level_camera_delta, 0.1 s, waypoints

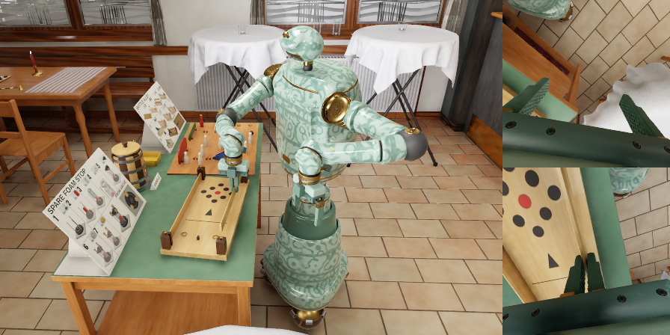R -79 817 1231, -1 100 -1, 99 1 -16, 6. L 167 743 980, 0 100 0, 46 0 -89, 110. Base. Camera 942, -1 51 86, 100 2 0

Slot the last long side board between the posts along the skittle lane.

R499513501500500500494 B500499500
